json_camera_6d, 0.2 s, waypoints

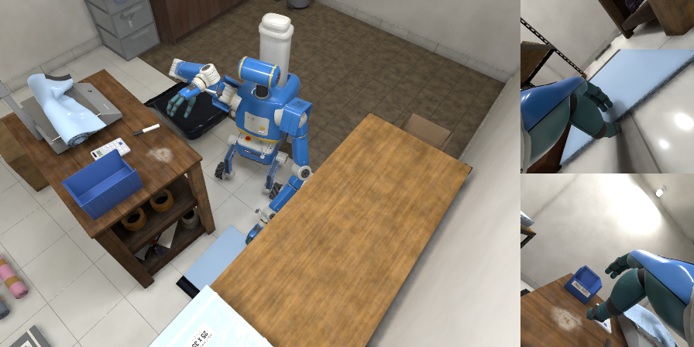R -341 -251 1389, -46 84 27, -43 5 -90, 78, tips 15 0 124, 21 93 126, 4 93 126. L -58 422 2062, -20 73 66, 60 -44 67, 36, tips 15 -21 124, 21 -72 126, 4 -72 125. Base. Camera 1967, 1 -56 -83
{"right": {"position": [-0.341, -0.251, 1.389], "rotation": [0.774, 0.532, -0.342, -0.434, 0.054, -0.899], "gripper": 0.078, "thumb": [0.015, 0.000, 0.124], "index": [0.021, 0.093, 0.126], "middle": [0.004, 0.093, 0.126]}, "left": {"position": [-0.058, 0.422, 2.062], "rotation": [-0.777, -0.526, 0.346, 0.597, -0.440, 0.671], "gripper": 0.036, "thumb": [0.015, -0.021, 0.124], "index": [0.021, -0.072, 0.126], "middle": [0.004, -0.072, 0.125]}, "base": [0.000, 0.000, 0.000]}

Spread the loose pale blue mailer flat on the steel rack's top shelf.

{"right": {"position": [-0.341, -0.250, 1.388], "rotation": [0.774, 0.532, -0.342, -0.434, 0.054, -0.899], "gripper": 0.078, "thumb": [0.015, 0.001, 0.124], "index": [0.021, 0.094, 0.125], "middle": [0.004, 0.093, 0.126]}, "left": {"position": [-0.057, 0.425, 2.065], "rotation": [-0.780, -0.526, 0.340, 0.607, -0.501, 0.617], "gripper": 0.036, "thumb": [0.015, -0.022, 0.125], "index": [0.021, -0.072, 0.126], "middle": [0.004, -0.072, 0.125]}, "base": [0.000, 0.000, 0.000]}
